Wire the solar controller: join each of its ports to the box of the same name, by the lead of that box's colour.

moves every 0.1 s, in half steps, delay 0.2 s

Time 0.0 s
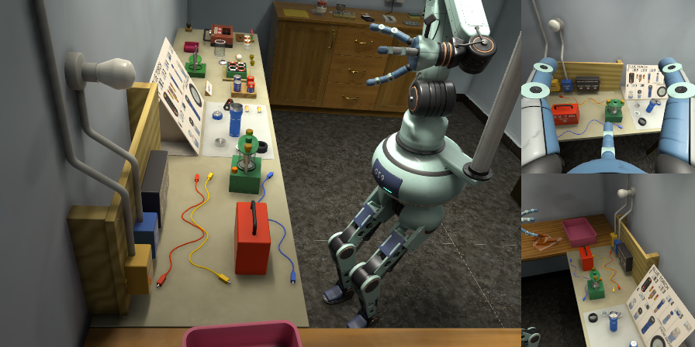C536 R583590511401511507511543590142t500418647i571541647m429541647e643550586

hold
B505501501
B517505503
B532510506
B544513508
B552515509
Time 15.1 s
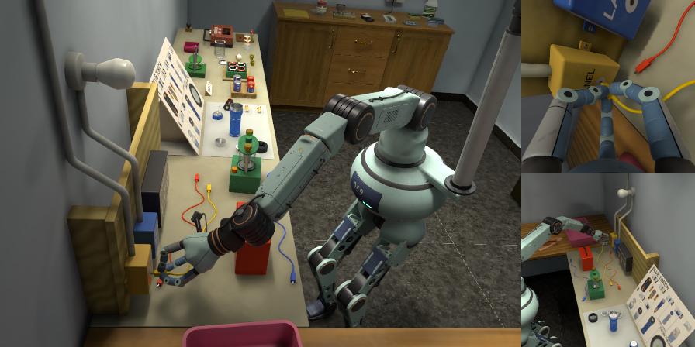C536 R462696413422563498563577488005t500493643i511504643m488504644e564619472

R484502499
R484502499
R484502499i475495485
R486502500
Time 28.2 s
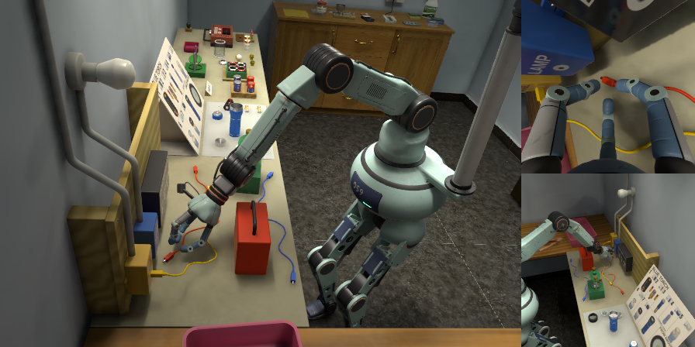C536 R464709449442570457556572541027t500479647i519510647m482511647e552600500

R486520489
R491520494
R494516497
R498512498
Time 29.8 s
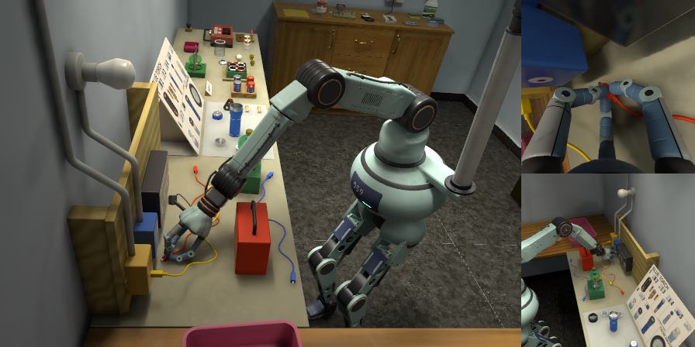C536 R459716445442569456555573541006t500492642i512503643m488503644e548609498

R500500500
R500496500m515497492
R500490500i485497492
R504482503
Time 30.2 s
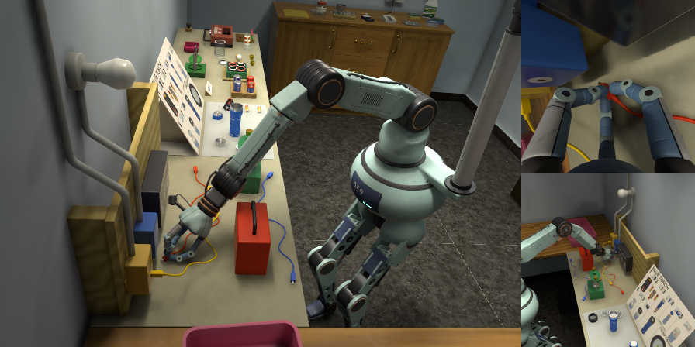C536 R459716445442569456555573541006t500492642i512503643m488503644e548609498

R509474508
R511472510m516497492
R511478508
R507486505t500501500i485496492
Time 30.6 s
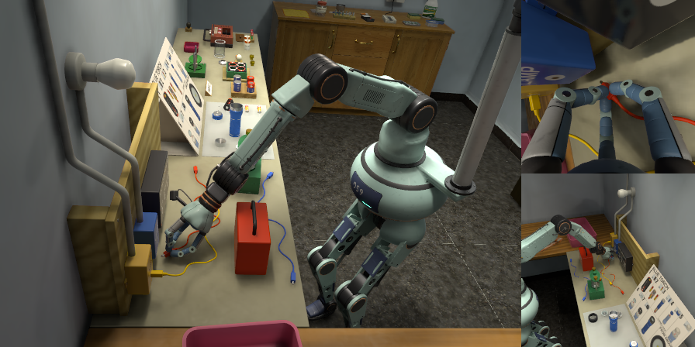C536 R460712446442569456555573541005t500493641i511504643m488502643e550606499

Rm516498492
hold
hold
Rm516499492
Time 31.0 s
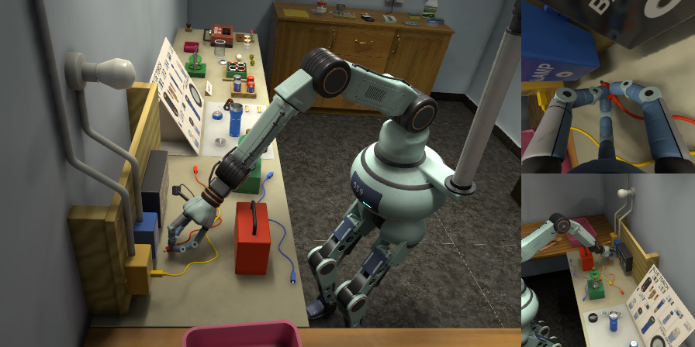C536 R461709447442569456555573541005t500493641i511504643m488502643e551602500

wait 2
Ri484497492
Rm517499492
hold
Ri484496491m517500492
hold
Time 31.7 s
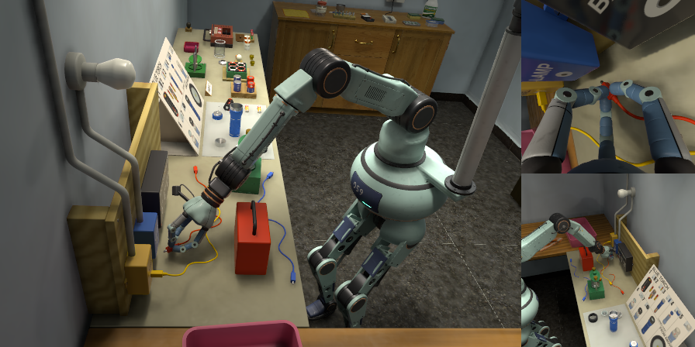C536 R461709447442569456555573541005t500493641i511504643m488502643e551602500

Rt500500499
hold
hold
Rt500500501
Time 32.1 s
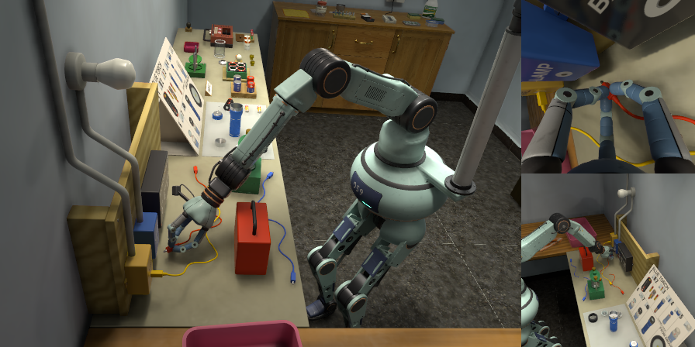C536 R461709447442569456555573541005t500493641i511504644m488503644e551602500

Ri483497491
hold
hold
Rm518500491
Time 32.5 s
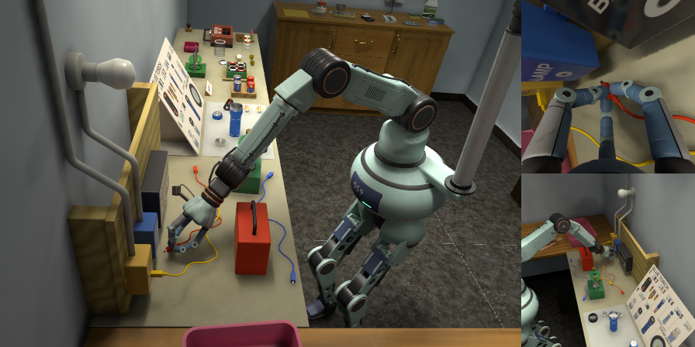C536 R461709447442569456555573541005t500492642i511504643m488503644e551602500

hold
hold
hold
hold
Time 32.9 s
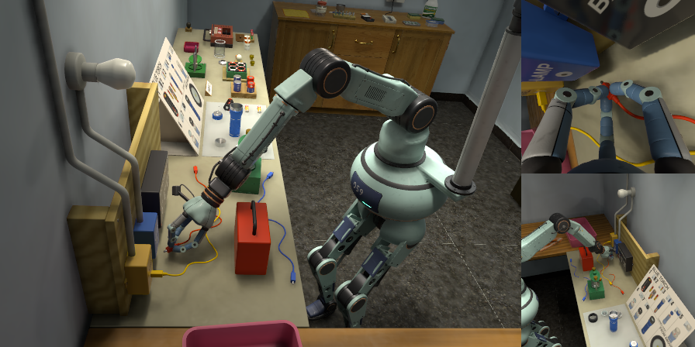C536 R461709447442569456555573541006t500492642i511505643m488503644e551602500

hold
hold
hold
Ri483496490
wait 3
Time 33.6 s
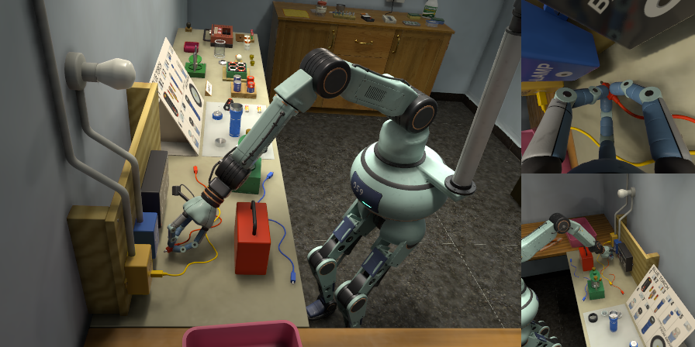C536 R461709447442569456555573541006t500492642i511504643m488504644e551602500

hold
Rt500499500i483497491
hold
hold
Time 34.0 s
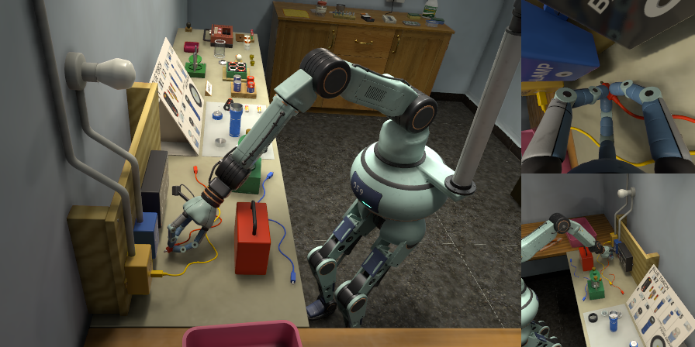C536 R461709447442569456555573541006t500492642i511504643m488504644e551602500

Rt500501500
hold
hold
R504494503492500501500t500505497i478494486m524496486
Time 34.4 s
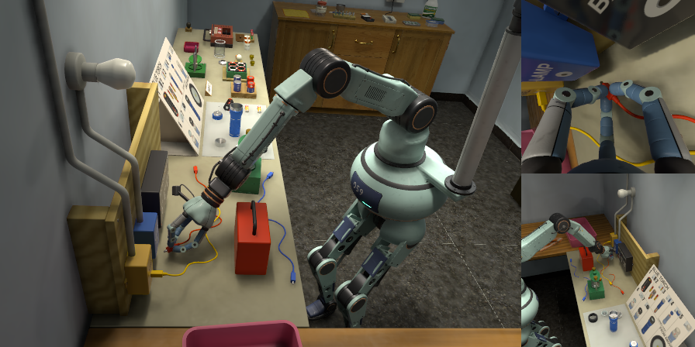C536 R461709447442569456555573541006t500491642i511504643m488504644e551602500

R509490510486502500500t500506496i477493485m525495484
R512486526482512497500i476493485
R514486539483524491500t500503499m526495484
R510484536485530491500t500501500i476493484
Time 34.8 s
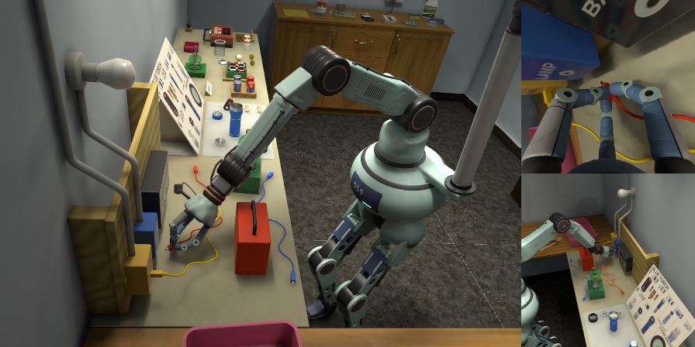C536 R462708448442566453556575535004t500495640i511504643m488503644e551601501

R506484527487532492500
R505482521487534492500i475493484
R507480521485534491500m526496483
R505472529485532493500i475493483
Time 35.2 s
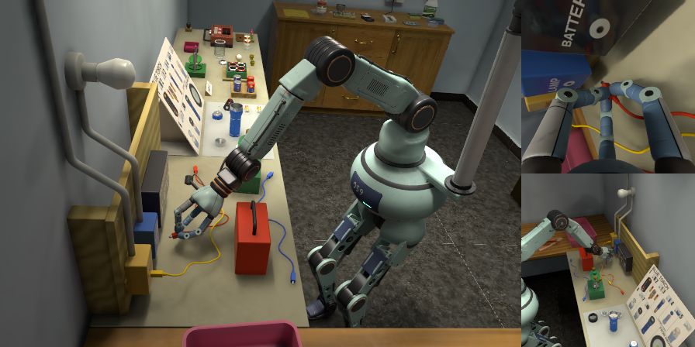C536 R464704456436565459566574513003t500495640i511504643m488503644e553596503

R505468541485532495500
R498466550484530499500t500500501m527496483
R491470551485526504500
R489478541489518504500
